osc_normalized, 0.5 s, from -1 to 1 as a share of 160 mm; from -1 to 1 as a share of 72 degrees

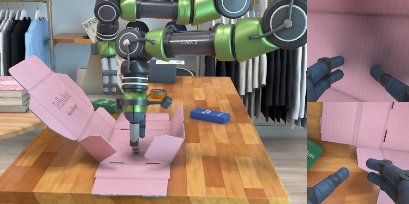R 563 -185 96, -6 29 -95, -25 92 30, 26, tips 0 -22 145, 12 21 147, -12 21 146. L 460 64 28, 1 -37 -93, 0 93 -37, 39, tips 0 27 144, 12 -29 147, -12 -29 147. Base. Camera 370 1125 422, 4 -96 -27, -100 -5 0

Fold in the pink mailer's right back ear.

[0.183, -0.135, -0.100, 0.064, 0.025, -0.120, 0.59, 0.000, 0.000, 0.000, 0.000, 0.000, 0.000, 0.000, 0.000, 0.000, 0.001, -0.001, -0.004, 0.000, 0.000, 0.000, 0.30, 0.000, 0.020, 0.010, 0.000, 0.000, 0.000, 0.000, 0.000, 0.000, 0.000, 0.000, 0.000]
